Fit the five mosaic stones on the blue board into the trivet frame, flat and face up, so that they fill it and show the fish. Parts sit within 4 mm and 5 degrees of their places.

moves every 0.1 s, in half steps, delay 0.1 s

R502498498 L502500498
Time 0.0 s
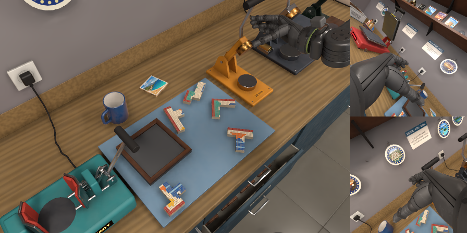C553 R550611405405530512511495599081t513490603i518589604m503590605r489590602l476588586e653591411 L508635278479503598598507521081t513510603i518411604m503411605r489410602l476412586e588693223

B502504501
B508514503
B515527505
B522539506
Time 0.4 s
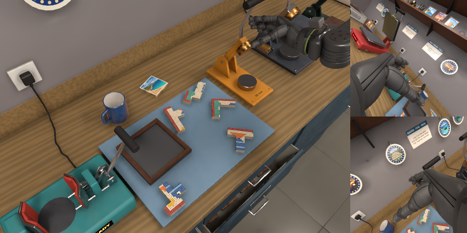C553 R546611401405530511510496599081t513490603i518589604m503590605r489590602l476588586e647590407 L505634274478503597597508522081t513510603i518411604m503411605r489410602l476412586e583693219

B526547508
B527550509
B526549509
B523543508
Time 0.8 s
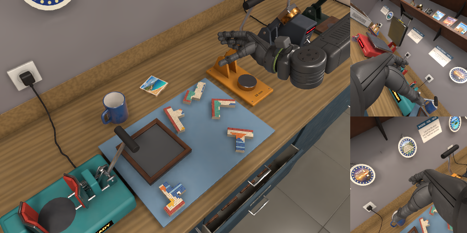C553 R521611383405531508507495600081t513490603i518589604m503590605r489590602l476588586e625591393 L484636254476503597597507524081t513510603i518411604m503411605r489410602l476412586e566693203

B518533506
B511520504
hold
hold
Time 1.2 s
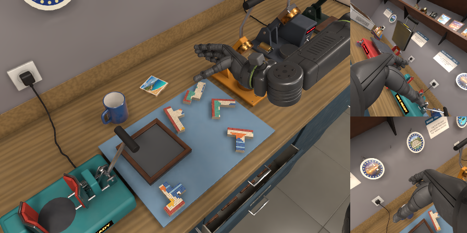C553 R511610374405531507506495600081t513490603i518589604m503590605r489590602l476588586e615591386 L475636245474503597597507525081t513510603i518411604m503411605r489410602l476412586e558693196

L508494506
hold
L494502494
hold
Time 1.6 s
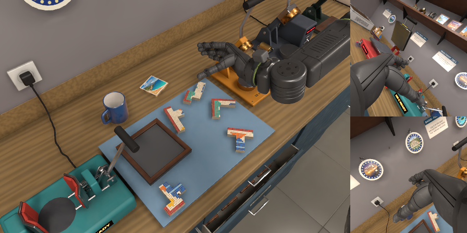C553 R513611376405530507506495600081t513490603i518589604m503590605r489590602l476588586e615591387 L477635247474503597596507525081t513510603i518411604m503411605r489410602l476412586e558693196

hold
hold
hold
hold
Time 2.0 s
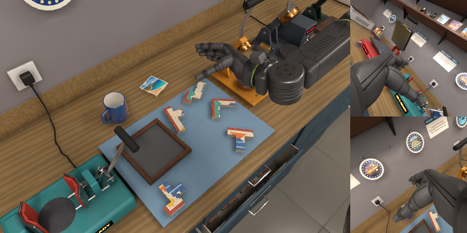C553 R513611375405531507506495600081t513490603i518589604m503590605r489590602l476588586e615591387 L477635247474503597596507525081t513510603i518411604m503411605r489410602l476412586e558693196

hold
hold
Rm500498500
Ri498500500m500483498r500489501l500497502
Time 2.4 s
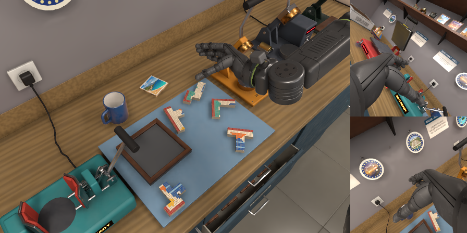C553 R512611375405531507506495600081t513490603i518589604m503588605r489590602l476588586e615591387 L476635247474503597596507525081t513510603i518411604m503411605r489410602l476412586e558693196

Ri496500500m500460486r500467495l501480506
Ri496500500m501453466r501449473l505453495
Ri497500500m502467462r502457459l506449471
Rm502487472r502479460l504468461
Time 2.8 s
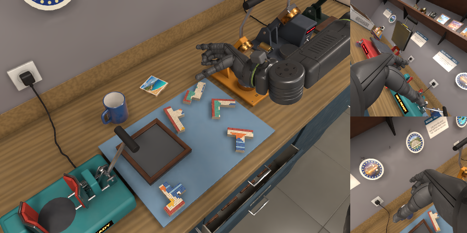C553 R512611375405531507506495600061t513490603i513589604m505538570r491535570l482534572e615591387 L476635247474503597596507525081t513510603i518411604m503411605r489410602l476412586e558693196

Rm501497488r501495481l501491472
Rl500501487
Rt500501500i500499500r500500497l500501495
R502498500496500500500t500506501i500494501
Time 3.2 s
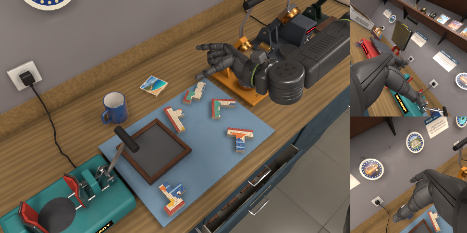C553 R512611375405531507506495600060t513490603i513588604m505537563r492533558l482533551e615591387 L477635247474503597596507525081t513510603i518411604m503411605r489410602l476412586e558693196

R504498500490502500500t500512501i500489501e504494498
R506500504480502501500t500515501i500485501e510490494
R508500506470504501500t500513500i500486500e516486492
R510502510460506501500t500511500i500489500e522484491
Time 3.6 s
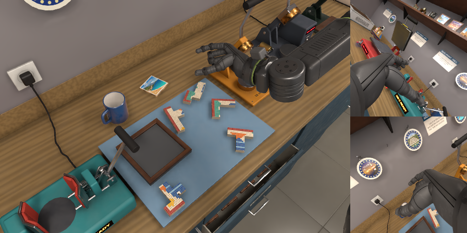C553 R513611376405531505508508599035t513506605i513570605m505537563r492533556l482533550e617590386 L476635247474503597596507525081t513510603i518411604m503411605r489410602l476412586e559693196

R512502512454508501500t500509500i500491500m500500499r500500499e524480487
R512502514452508501500t500501500i500499500r500501500e526488491
R512502514450508501500t500503500i500496500
R512500514450508501500t500501500i500501500
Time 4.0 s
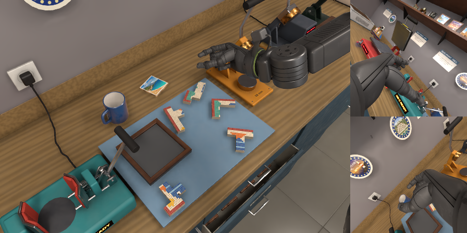C553 R514611378405531501511532594028t513511605i513566605m505537562r492534556l482533550e621588385 L477635246474503597596507525081t513510603i518411604m503411605r489410602l476412586e558693196

R512502514450508501500t500501500
R510502514452508503500
R510502512452508503500r500499500
R510502512452508505500
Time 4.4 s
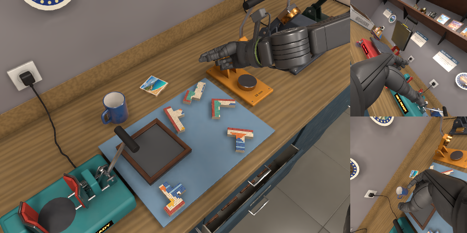C553 R516612381405530497515557581027t513512605i513566605m505537562r492534556l482533550e624592386 L477635247474503597596507525081t513510603i518411604m503411605r489410602l476412586e558693196

R512502512452510507500
R512502512452512509500
R512502510452514509500
R510502510454514509500
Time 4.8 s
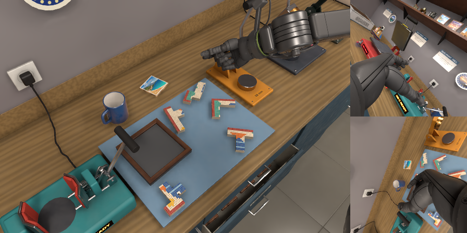C553 R517612383403525495517578560027t513512605i513566605m505537562r492533556l482533550e626598387 L477635247474503597596507525081t513510603i518411604m503411605r489410602l476412586e558693196

R510502510454514509500
R510502510454512511500
R510502510452512511500
R510502510452512511500
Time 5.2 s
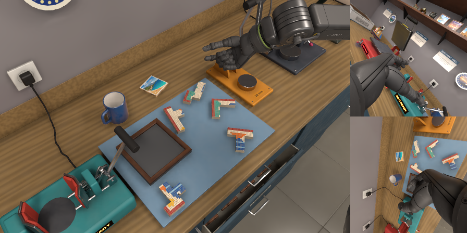C553 R519613386402517497515594532027t513512605i513566605m505537562r492533556l482533550e628604388 L477635247474503597596507525081t513510603i518411604m503411605r489410602l476412586e558693196

R510502510454514509500
R510504510454514509500
R510504508454514509500
R510504508454516511500
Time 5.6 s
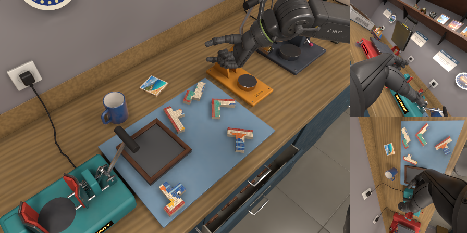C553 R520614388401512501512599504027t513512605i513566605m505537562r492533556l482533550e629610389 L477635247474503597596507525081t513510603i518411604m503411605r489410602l476412586e558693196

R510502508454516511500
R510502508456518513500
R508502508456518511500
R508504508456518511500
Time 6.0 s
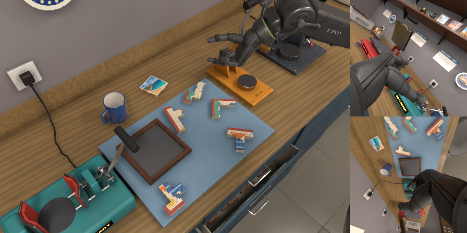C553 R521614390401506509504597477027t513512605i513566605m505537562r492533556l482533550e630617389 L477635247474503597596507525081t513510603i518411604m503411605r489410602l476412586e558693196

R508504508454516511500
R510504508454516513500
R510504506454516513500
R510504506456518511500e508542494
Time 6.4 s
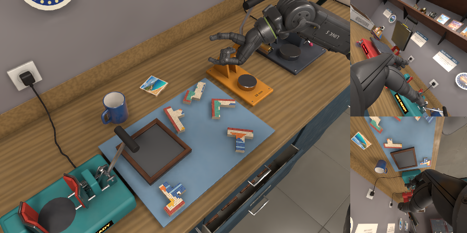C553 R523615392402503517494587451027t513512605i513566605m505537562r492533556l482533550e631625389 L477635247474503597596507525081t513510603i518411604m503411605r489410602l476412586e558693196

R508504506456518511500
R508504506456518511500
R508504508456518511500
R508504508456520511500
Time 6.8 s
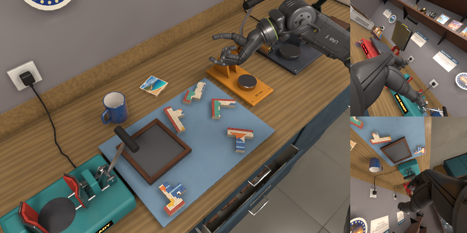C553 R524616394404503527483571432027t513512605i513566605m505537562r492533556l482533550e632632388 L477635247474503597596507525081t513510603i518411604m503411605r489410602l476412586e559692196

R508506508456520511500
R510506506456520511500
R510506506456520511500
R508506506456520511500
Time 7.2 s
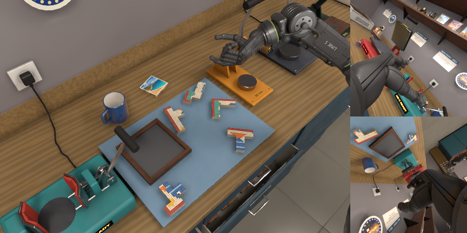C553 R525617396407505536472553420027t513512605i513566605m505537562r492533556l482533550e632639386 L477635247474503597596507525081t513510603i518411604m503411605r489410602l476412586e559692196

R508506506456520511500
R508506508456520511500
R508506508456520511500
R506506506466516507500
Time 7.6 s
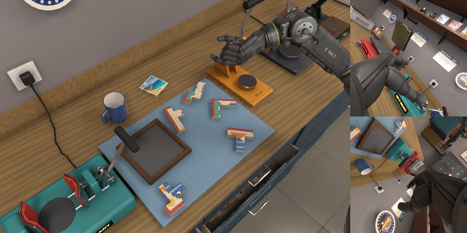C553 R526618398411510545460529413027t513512605i513566605m505537562r492533556l482533550e633645383 L477635247474503597596507525081t513510603i518411604m503411605r489410602l476412586e559692196

hold
R504500498492504502500
hold
hold
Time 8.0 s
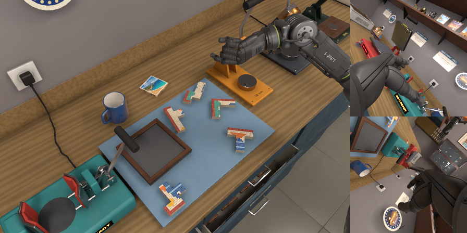C553 R527619398413513547456520413027t513512605i513566605m505537562r492533556l482533550e634647383 L477635247474503597596507525081t513510603i518411604m503411605r489410602l476412586e559692196

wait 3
R502498496
R502496496
hold
hold
R502498496
hold
hold
R504502500486506504500
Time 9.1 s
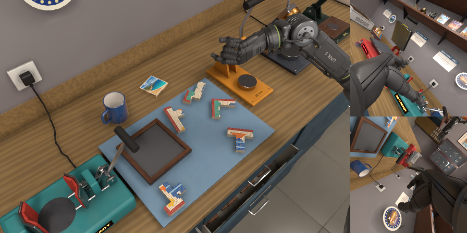C553 R527619398413513547455520413027t513512605i513566605m505537562r492533556l482533550e634647383 L477635247474503597596507525081t513510603i518411604m503411605r489410602l476412586e559692196

R506506504472514507500
R508508508462520509500
R508510508458522509500
R508510508456522509500
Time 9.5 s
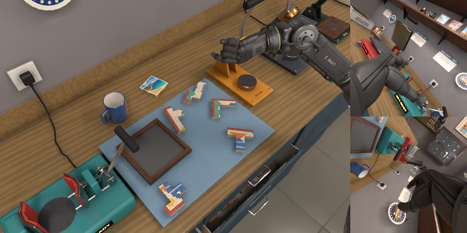C553 R528620400417519552447502415027t513512605i513566605m505537562r492533556l482533550e635650381 L477635247474503597596507525081t513510603i518411604m503411605r489410602l476412586e559692196

R508512508456524507500
R508512508456524507500
R508512508458524507500
R508512510458524509500
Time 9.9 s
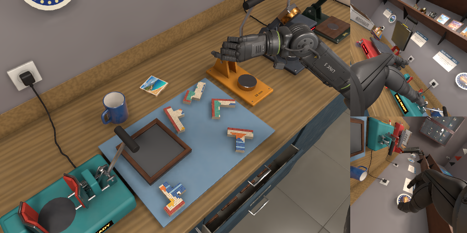C553 R529623402424531558435476428027t513512605i513566605m505537562r492533556l482533550e636654378 L477635247474503597596507525081t513510603i518411604m503411605r489410602l476412586e559692196

R508512510458524509500e508514490
R508516510458524507500
R508516510458524507500
R508518510458524507500
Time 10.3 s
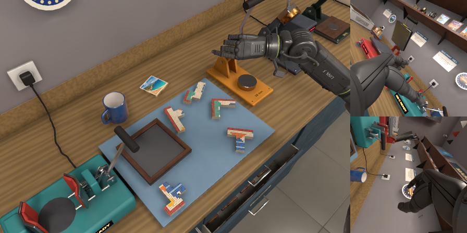C553 R530627404431543559428458446027t513512605i513566605m505537562r492533556l482533550e637656377 L477635247474503597596507525081t513510603i518411604m503411605r489410602l476412586e558693196

R510518510456526507500
R510520510458528507500
R508520510458528505500
R508522512460530503500
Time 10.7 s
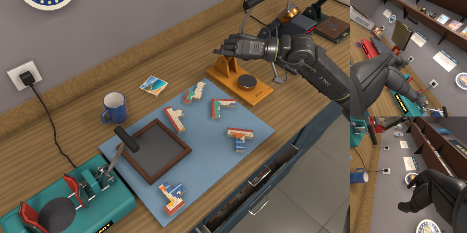C553 R532630406437553557423446466027t513512605i513566605m505537562r492533556l482533550e635661374 L477635247474503597596507525081t513510603i518411604m503411605r489410602l476412586e558693196

R508524512460530503500e468538485
R510526512462532503500e451554477
R510528512460530503500e433564468
R508528512460530503500e419566464
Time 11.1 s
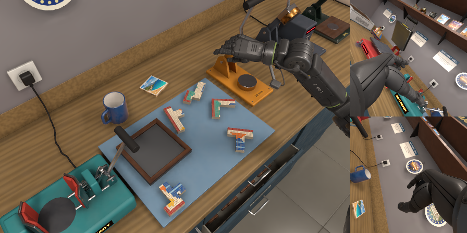C553 R533635409446565553421440494027t513512605i513566605m505537562r492533556l482533550e628669371 L477635247474503597596507525081t513510603i518411604m503411605r489410602l476412586e558693196

R508530512460530503500e425554468
R508532512460530503500e441540472
R510536514462532501500e435538470
R510538514464534501500e413542460
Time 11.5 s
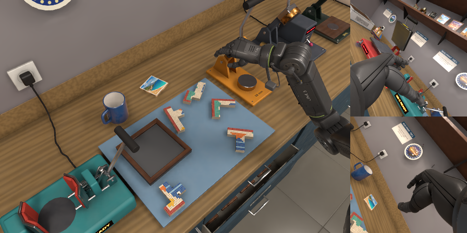C553 R535641411454576545423440522027t513512605i513566605m505537562r492533556l482533550e616677366 L476635247474503597596507525081t513510603i518411604m503411605r489410602l476412586e558693196

R508540514466536499500e395544449
R506538512472532499500e407534451
R504526506482520498500e441518466
R504514502e472508483
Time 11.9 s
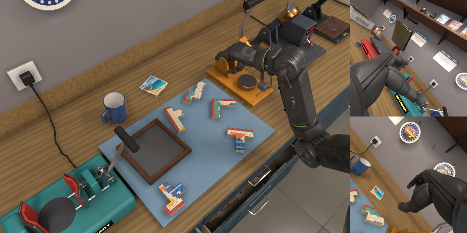C553 R536648413462584539429446546027t513512605i513566605m505537562r492533556l482533550e602684358 L476635246474503597596507525081t513510603i518411604m503411605r489410602l476412586e558693196

Re492502496
hold
hold
hold
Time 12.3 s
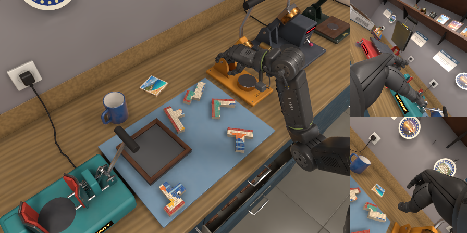C553 R536649413463584539429447546027t513512605i513566605m505537562r492533556l482533550e601684357 L476635247474503597596507525081t513510603i518411604m503411605r489410602l476412586e558693196

hold
R498496498502498502500
R488492494508490502500e510496506
R472486485516476506500e524494513
R459478473524462511500e539488519
R447472461528448517500e553484525
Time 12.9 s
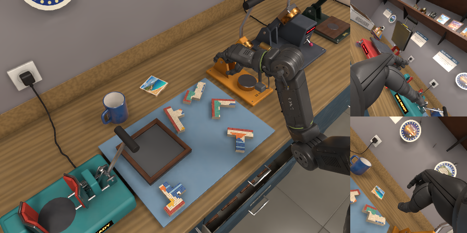C553 R532647412456580540426442534027t513512605i513566605m505537562r492533556l482533550e604683359 L476635247474503597596507525081t513510603i518411604m503411605r489410602l476412586e558693196

R441468446529440523500e563476532
R440464434529434533500e573468536
R446460428523436541500e581458540
R460458435511442548500e583448542
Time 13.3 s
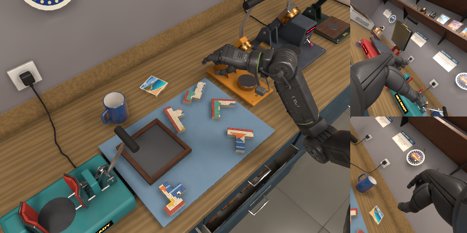C553 R521641402431565533430428497027t513512605i513566605m505537562r492533556l482533550e615678365 L476635247474503597596507525081t513510603i518411604m503411605r489410602l476412586e558693196

R473458453497456554500e583440544
R484464484482474556500e579430544
R495476520473496549500e571424544
R502496560463518539500e561420542
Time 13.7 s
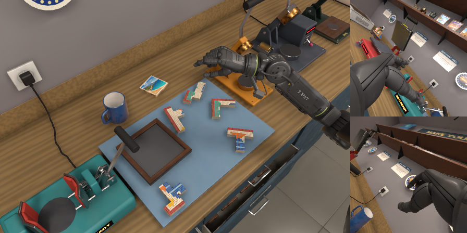C553 R516634396412545516453412488027t513512605i513566605m505537562r492533556l482533550e629667372 L477635247474503597596507525081t513510603i518411604m503411605r489410602l476412586e558693196

R511522592457538525500e549420539
R519550615456554511500e537420535
R529574623458562497500e529422533
R539588619464564485500e519426531
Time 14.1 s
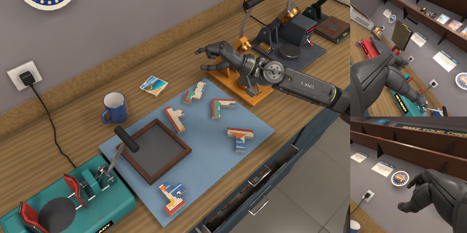C553 R518640414412538527467408522027t513512605i513566605m505537562r492533556l482533550e636655378 L477635247474503597596507525081t513510603i518411604m503411605r489410602l476412586e558693196

R545590603471560477500e513434526
R546582583477552473500e505446522
R540566559483542476500e502458516
R529544537488528484500e500470512
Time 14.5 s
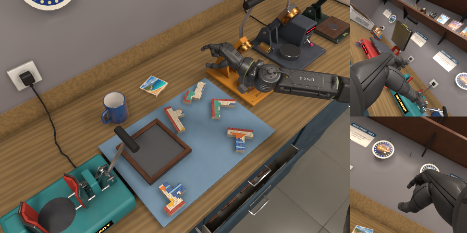C553 R525653429427552544467416544027t513512605i513566605m505537562r492533556l482533550e638646382 L477635247474503597596507525081t513510603i518411604m503411605r489410602l476412586e558693196

R518522516e500482506
Re500490504
R504500498500502498500
hold
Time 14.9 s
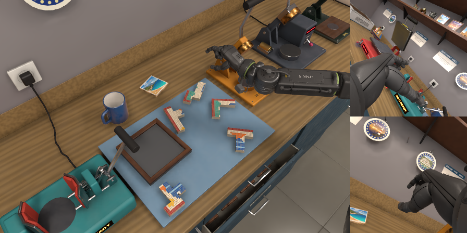C553 R528658433434558548467420550027t513512605i513566605m505537562r492533556l482533550e638644382 L477635247474503597596507525081t513510603i518411604m503411605r489410602l476412586e558693196

hold
hold
R502502496496504498500
R504508494492508496500
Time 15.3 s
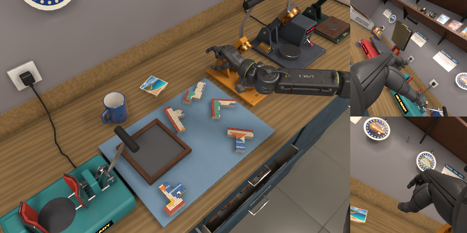C553 R528658433434558548466420550027t513512605i513566605m505537562r492533556l482533550e638643383 L477635247474503597596507525081t513510603i518411604m503411605r489410602l476412586e558693196

R508520492484514492500
R512530490476520487500
R514538488470524483500
R516544486467528479500
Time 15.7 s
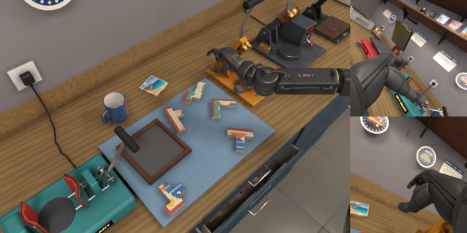C553 R529662432441566548467427560027t513512605i513566605m505537562r492533556l482533550e636638385 L477635247474503597596507525081t513510603i518411604m503411605r489410602l476412586e558693196

R516544484467528479500
R520544487467530477500
R520544489467530477500
R520544489467530477500
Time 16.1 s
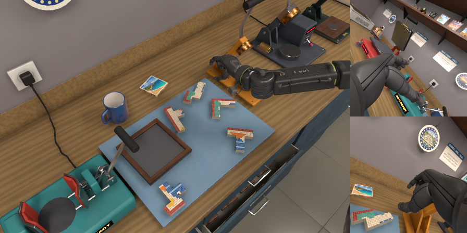C553 R533671430460582541472447580027t513512605i513566605m505537562r492533556l482533550e632633387 L476635247474503597596507525081t513510603i518411604m503411605r489410602l476412586e558693196

R518546486465530479500
R516546486465528479500
R516548486465528479500
R516546488467528479500
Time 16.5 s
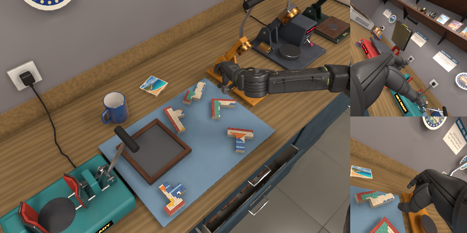C553 R536679428474592530481464591027t513512605i513566605m505537562r492533556l482533550e627642387 L477635247474503597596507525081t513510603i518411604m503411605r489410602l476412586e558693196

R512546486467528479500e458516505
R512546486467526479500e453464521
R514544488469528481500e453430529
R520540493471528481500e455422527
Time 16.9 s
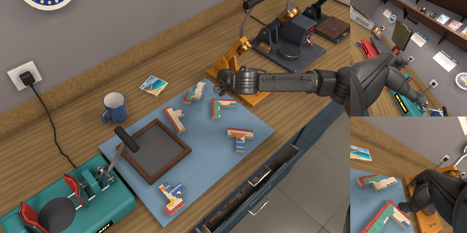C553 R538687425489598514492485599027t513512605i513566605m505537562r492533556l482533550e620640389 L477635247474503597596507525081t513510603i518411604m503411605r489410602l476412586e558693196

R522532497476524483500e461438519
R518522498482518488500e470458511
R512512500
R506504498494504496500
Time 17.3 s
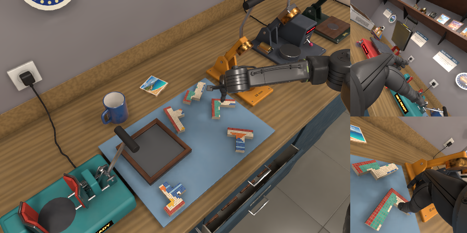C553 R541693424499600502505498600027t513512605i513566605m505537562r492533556l482533550e615631391 L476635247474503597596507525081t513510603i518411604m503411605r489410602l476412586e558693196

hold
hold
hold
R502508498
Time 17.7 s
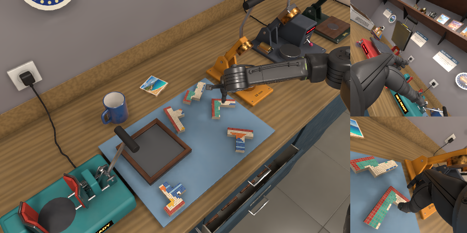C553 R542694424500600500506500600027t513512605i513566605m505537562r492533556l482533550e614631391 L477635247474503597596507525081t513510603i518411604m503411605r489410602l476412586e558693196

R502518498
R502532498500502502500
R502538498
R500538496
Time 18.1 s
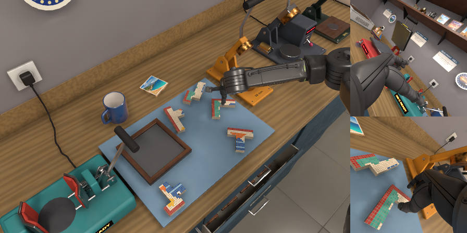C553 R542698424500600500506500600027t513512605i513566605m505537562r492533556l482533550e614633391 L477635247474503597596507525081t513510603i518411604m503411605r489410602l476412586e558693196

R502532496
R502520496
hold
R502502498
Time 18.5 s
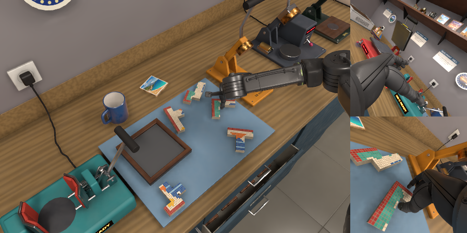C553 R542703424499600500506500600027t513512605i513566605m505537562r492533556l482533550e613634391 L477635247474503597596507525081t513510603i518411604m503411605r489410602l476412586e558693196

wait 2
Rt500505500i500495500
hold
Rt500505500i500495500
Rt500504500i500495500
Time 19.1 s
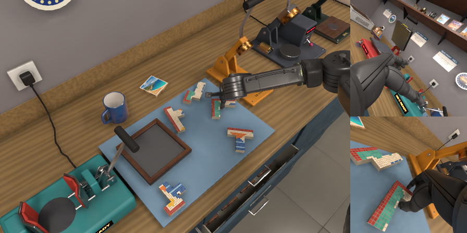C553 R542703424499600500506500600021t513516605i513562605m505537562r492533556l482533550e613634391 L477635247474503597596507525081t513510603i518411604m503411605r489410602l476412586e558693196

Rt500504500i500495500
Rt500504500i500495500
Rt500505500i500501500
Rt500508498i501492498
Rt502523492i503477491m500500498r500500498l501500498
Rt504535484i506464482m500500497
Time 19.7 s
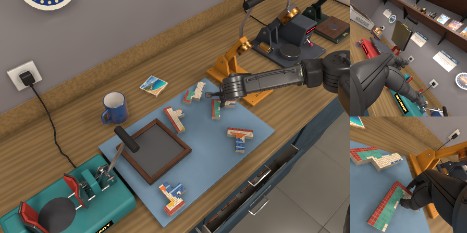C553 R542703424500600500506500600013t513521604i513558605m505537562r492533555l482533550e613634391 L477635247474503597596507525081t513510603i518411604m503411605r489410602l476412586e558693196

Rt505538481i507462479r500500497
Ri508462479m500500497l501500498
Rt505538480r500500498
Rm500500497r500500498l500500498
Ri508461478r500500498l500500498
